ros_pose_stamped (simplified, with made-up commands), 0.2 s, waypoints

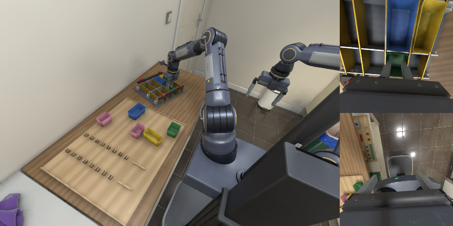R 305 52 283, 0 0 -100, 0 -100 0, 110. L 434 564 48, 0 0 -100, 95 -30 0, 28. Base. Camera -434 251 695, 68 21 -70, 43 -89 15
right_pose: {position: {x: 0.3046, y: 0.0521, z: 0.2834}, orientation: {x: 1.000, y: 0.000, z: -0.001, w: 0.001}}
right_gripper: {position: 0.1100}
left_pose: {position: {x: 0.4337, y: 0.5636, z: 0.0475}, orientation: {x: -0.807, y: -0.591, z: -0.002, w: 0.001}}
left_gripper: {position: 0.0282}
base: {forward: 0.0000, left: 0.0000, turn_left: 0.000}

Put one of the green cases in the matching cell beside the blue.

right_pose: {position: {x: 0.3047, y: 0.0522, z: 0.2835}, orientation: {x: 1.000, y: 0.000, z: 0.000, w: 0.001}}
left_pose: {position: {x: 0.4337, y: 0.5636, z: 0.0455}, orientation: {x: -0.805, y: -0.593, z: 0.000, w: 0.003}}
left_gripper: {position: 0.0202}
